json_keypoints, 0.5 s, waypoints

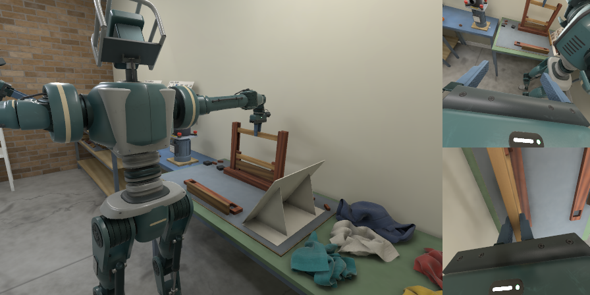R 89 -784 326, 0 0 -100, -2 100 0, 16. L 362 258 528, -3 -86 -51, -100 4 -1, 110. Base. Camera -802 334 620, 71 -65 -26, -67 -74 3
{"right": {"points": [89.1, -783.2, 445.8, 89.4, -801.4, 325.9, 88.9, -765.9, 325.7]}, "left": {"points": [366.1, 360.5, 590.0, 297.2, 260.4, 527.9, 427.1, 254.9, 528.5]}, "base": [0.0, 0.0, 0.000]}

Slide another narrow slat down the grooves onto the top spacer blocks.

{"right": {"points": [88.7, -783.0, 350.5, 88.9, -793.5, 230.6, 88.5, -773.5, 230.5]}, "left": {"points": [366.5, 360.7, 589.8, 297.5, 260.6, 527.8, 427.4, 255.1, 528.4]}}
